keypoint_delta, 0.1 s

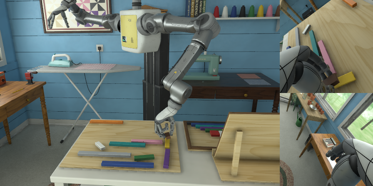R -570 57 1717, 0 100 0, -84 0 -54, 104, tips 9 -10 133, 25 112 135, 7 113 135, -11 113 131. L 122 540 1005, 23 97 0, 97 -23 2, 19, tips 16 -32 134, 25 -67 136, 7 -67 136, -11 -44 66. Base. Camera 604, -1 31 95, 100 2 0

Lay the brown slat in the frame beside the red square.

R500500500 L547501521493500498522495500t500496499i500502500m500503499r500500501 B500500500
